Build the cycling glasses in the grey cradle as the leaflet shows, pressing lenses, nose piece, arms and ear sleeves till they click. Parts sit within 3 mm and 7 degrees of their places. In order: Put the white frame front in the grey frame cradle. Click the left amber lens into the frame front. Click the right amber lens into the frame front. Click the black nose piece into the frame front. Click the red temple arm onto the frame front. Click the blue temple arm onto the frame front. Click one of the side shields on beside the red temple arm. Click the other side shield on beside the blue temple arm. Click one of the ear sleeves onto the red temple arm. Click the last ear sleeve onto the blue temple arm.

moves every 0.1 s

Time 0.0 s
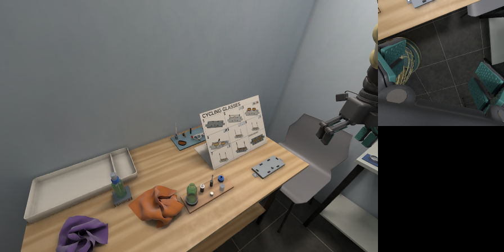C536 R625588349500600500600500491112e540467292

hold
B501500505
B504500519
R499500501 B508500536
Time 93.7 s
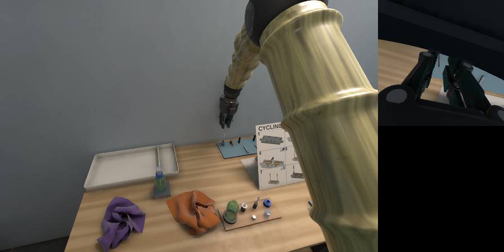C536 R550628433498599510598500522020e539501330

hold
hold
R500509499500501500500
R501519499500502500500
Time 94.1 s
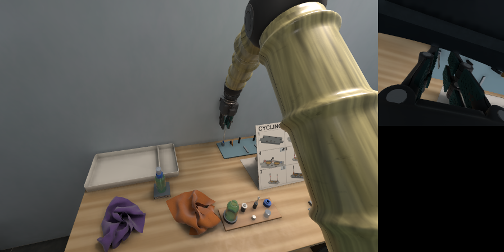C536 R550631433498599511598500521020e539501331

R501525500
R501525500
R500524499
R500524499
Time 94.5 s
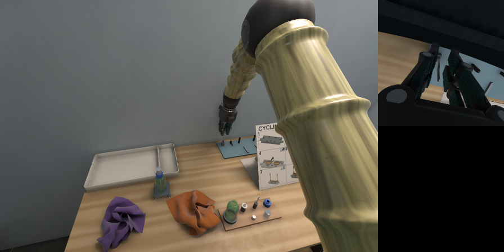C536 R551642433498599511598500520020e539507335

R500523500
R500520500
R500510500
hold
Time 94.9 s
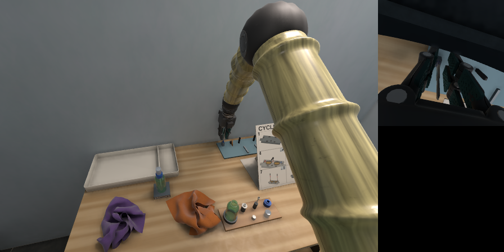C536 R551649433498599511598500520020e540511338

hold
R500500500
hold
hold
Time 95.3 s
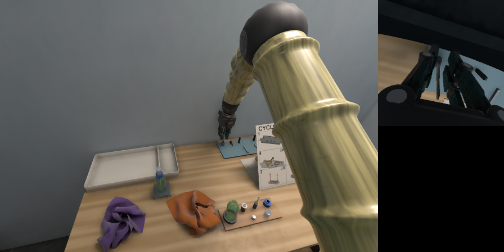C536 R551649433498599511598500520020e540511338

R499499500500500500480
hold
R500500500
hold
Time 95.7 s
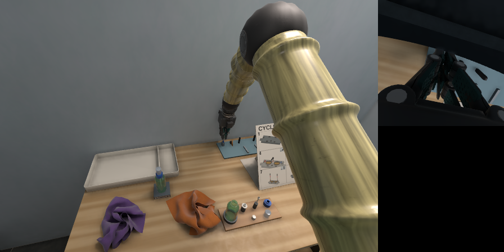C536 R551649433498599511598500520003e540511338

hold
hold
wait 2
R500491499
R500482499
